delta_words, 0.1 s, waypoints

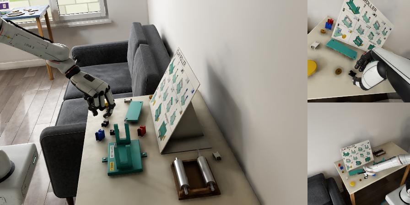R -275 665 1262, 1 100 -1, 96 -2 -29, 31, tips 22 40 176, 34 93 178, 9 92 178, -14 57 94, -31 55 85. Base. Camera 730, -3 45 89, 100 8 0

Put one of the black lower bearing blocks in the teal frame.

R left 1 down 5 cw 1 open 1t500500500i500500500m501500500r500500500l500500500 B500499500
